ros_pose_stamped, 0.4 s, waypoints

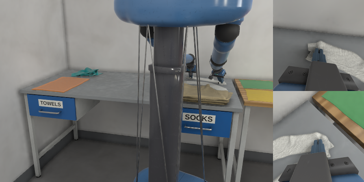R 802 -44 801, 60 -14 -79, -22 -97 0, 4. L 834 223 802, 60 13 -79, 22 -98 0, 3. Base. Camera -1197 -514 1319, 80 52 -30, 54 -84 0
right_pose: {position: {x: 0.8020, y: -0.0439, z: 0.8014}, orientation: {x: 0.940, y: -0.107, z: 0.322, w: 0.035}}
right_gripper: {position: 0.0039}
left_pose: {position: {x: 0.8338, y: 0.2234, z: 0.8018}, orientation: {x: -0.940, y: -0.103, z: -0.322, w: 0.035}}
left_gripper: {position: 0.0034}
base: {forward: 0.0000, left: 0.0000, turn_left: 0.000}

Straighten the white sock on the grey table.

right_pose: {position: {x: 0.7544, y: -0.0544, z: 0.8647}, orientation: {x: 0.944, y: -0.150, z: 0.291, w: 0.048}}
right_gripper: {position: 0.0054}
left_pose: {position: {x: 0.7882, y: 0.1922, z: 0.8652}, orientation: {x: -0.945, y: -0.134, z: -0.294, w: 0.042}}
left_gripper: {position: 0.0053}
base: {forward: 0.0002, left: 0.0000, turn_left: 0.000}
